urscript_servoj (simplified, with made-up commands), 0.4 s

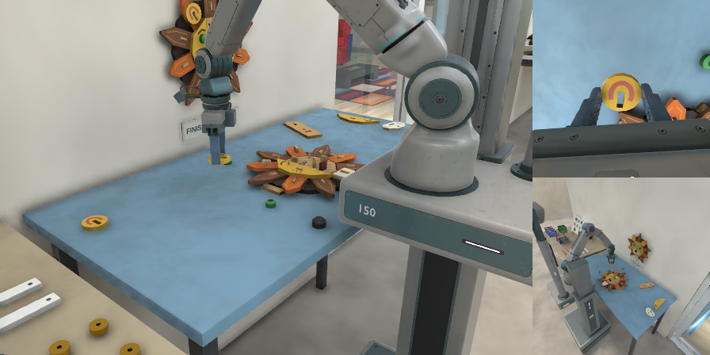R joints 73 41 -15 104 16 37 -41, 106 -506 903, 0 0 -100, -84 -54 0, 52. Torso joints 570. Base. Camera 865 269 1302, -71 -58 -39, -63 78 -1
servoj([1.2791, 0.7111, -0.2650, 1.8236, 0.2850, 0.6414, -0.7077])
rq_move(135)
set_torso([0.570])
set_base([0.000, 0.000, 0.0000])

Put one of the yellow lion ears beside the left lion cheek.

servoj([1.5215, 0.6781, -0.2244, 1.8986, 0.2510, 0.5930, -1.0880])
rq_move(158)
set_base([0.000, 0.000, 0.0003])
